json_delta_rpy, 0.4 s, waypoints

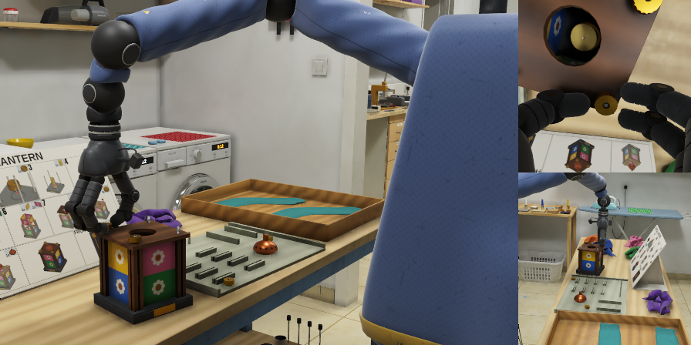R 709 174 157, 1 0 -100, -11 99 0, 29, tips 0 -26 158, 15 25 160, -15 25 160. Camera -242 975 506, 58 -79 -19, -80 -59 2

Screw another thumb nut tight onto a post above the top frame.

{"arm": {"position": {"x": 1.5, "y": 0.5, "z": -0.8}, "rotation": {"roll": 0.1, "pitch": 0.2, "yaw": 48.0}, "thumb": {"thumb_x": 0.0, "thumb_y": -0.7, "thumb_z": 0.1}, "index": {"index_x": 0.0, "index_y": 0.3, "index_z": 0.1}, "middle": {"middle_x": 0.0, "middle_y": 0.2, "middle_z": 0.1}}}
